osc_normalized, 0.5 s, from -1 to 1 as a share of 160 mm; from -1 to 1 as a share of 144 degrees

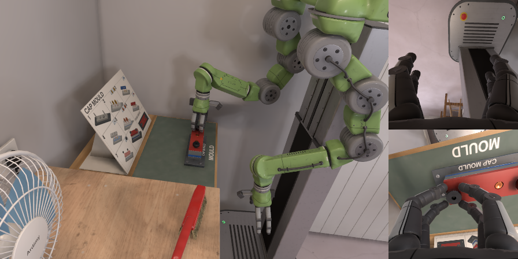R 358 -130 889, 0 0 -100, 25 97 0, 18, tips 18 -17 147, 18 17 147, -18 18 147, -18 -18 147. L 98 190 695, -17 0 -99, 0 -100 0, 126, tips 18 74 147, 18 -74 147, -18 -74 147, -18 74 147. Base. Camera 438 908 1520, -5 -85 -53, -100 0 10

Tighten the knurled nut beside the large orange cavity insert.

[0.002, -0.003, 0.005, 0.001, 0.001, 0.446, 0.70, 0.000, 0.000, 0.000, 0.000, 0.000, 0.000, 0.000, 0.000, 0.000, 0.000, 0.000, 0.000, 0.000, 0.000, 0.000, 0.000, 0.000, 0.000, -1.00, 0.000, 0.000, 0.000, 0.000, 0.000, 0.000, 0.000, 0.000, 0.000, 0.000, 0.000, 0.000, 0.000, 0.000, 0.000]
